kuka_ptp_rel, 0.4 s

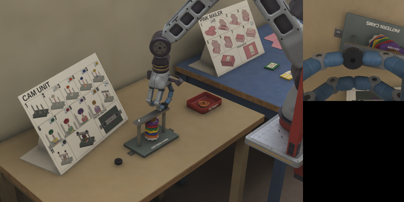R joints -37 31 109 0 40 -68, 705 315 905, 0 0 -100, -26 96 0, 21, tips 19 -19 130, 18 18 131, -18 6 127, -18 -6 127. Torso joints 394. Base. Camera -290 1374 1746, 61 -62 -49, -71 -70 1

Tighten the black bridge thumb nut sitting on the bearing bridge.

PTP_REL {A1 0.94, A2 -1.02, A3 1.93, A4 -0.10, A5 -1.05, A6 40.97}
GRIP(6.0)
